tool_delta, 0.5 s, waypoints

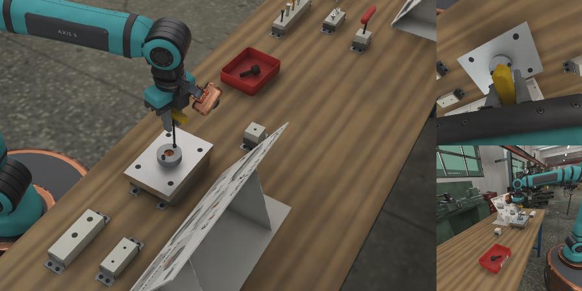R -89 885 891, 0 100 0, 70 0 71, 17. Camera 1041, 1 73 68, 100 -2 0

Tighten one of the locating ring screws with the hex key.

R498496500499500361484
